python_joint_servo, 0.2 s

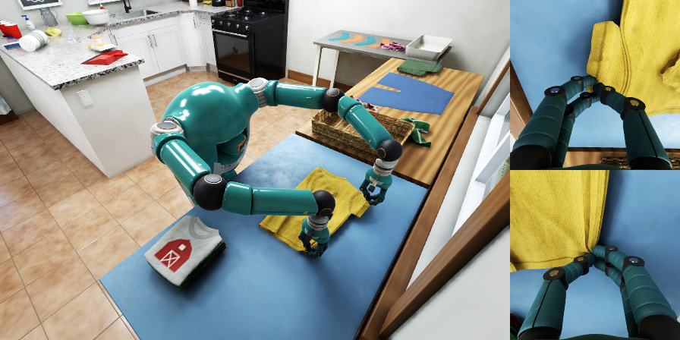R joints 114 42 -89 68 99 -78 50, 614 -99 808, 0 -1 -100, 100 0 0, 0, tips 0 -6 145, 12 5 147, -12 5 147. L joints 116 47 -95 51 -73 80 -153, 671 216 836, 0 1 -100, -100 0 0, 0, tips 0 5 145, 12 -6 147, -12 6 143. Torso joints 386. Base. Camera 799 -546 1574, -52 54 -66, 74 68 -3
right.servo_j([1.988, 0.729, -1.561, 1.183, 1.721, -1.366, 0.870])
right.gripper.move(0.000)
right.move_thumb(0.000, -0.006, 0.145)
right.move_index(0.012, 0.005, 0.147)
right.move_middle(-0.012, 0.005, 0.147)
left.servo_j([2.021, 0.815, -1.656, 0.891, -1.279, 1.393, -2.662])
left.gripper.move(0.000)
left.move_thumb(0.000, 0.005, 0.145)
left.move_index(0.012, -0.006, 0.147)
left.move_middle(-0.012, 0.006, 0.143)
torso.move(0.386)
base.move(0.000, 0.000, 0.000)

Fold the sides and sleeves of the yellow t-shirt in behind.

right.servo_j([1.996, 0.736, -1.569, 1.201, 1.729, -1.363, 0.880])
right.move_thumb(0.000, 0.019, 0.130)
right.move_index(0.012, -0.016, 0.135)
right.move_middle(-0.012, -0.015, 0.136)
left.servo_j([2.043, 0.869, -1.655, 0.993, -1.281, 1.399, -2.612])
left.move_thumb(0.000, -0.019, 0.130)
left.move_index(0.012, 0.015, 0.136)
left.move_middle(-0.012, 0.018, 0.136)
